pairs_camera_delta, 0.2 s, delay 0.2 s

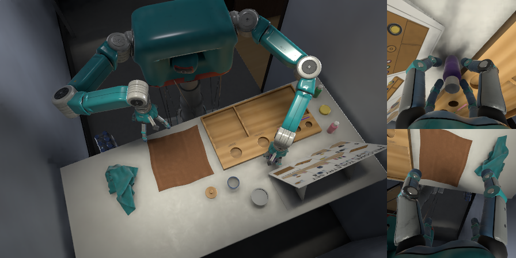R -169 -23 1131, 7 44 89, -97 -19 17, 126, tips 0 -73 123, 72 0 123, 0 72 123, -72 0 123. L 384 127 1353, 6 43 90, -98 20 -3, 50, tips 0 32 123, 32 0 123, 0 -32 123, -32 0 123. Base. Camera 1355, -6 -44 -90

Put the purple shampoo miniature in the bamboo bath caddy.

R: position x=+0 y=+0 z=+0 thumb thumb_x=+0 thumb_y=+0 thumb_z=+0 index index_x=+0 index_y=+0 index_z=+0 middle middle_x=+0 middle_y=+0 middle_z=+0 ring ring_x=+0 ring_y=+0 ring_z=+0 | L: position x=+0 y=+1 z=+1 rotation rx=-0.1 ry=+0.1 rz=+0.0 grip=-11 thumb thumb_x=+0 thumb_y=-6 thumb_z=+0 index index_x=-6 index_y=+0 index_z=+0 middle middle_x=+0 middle_y=+6 middle_z=+0 ring ring_x=+5 ring_y=+0 ring_z=+0 | base forward=+0 left=+0 turn_left=+0.0
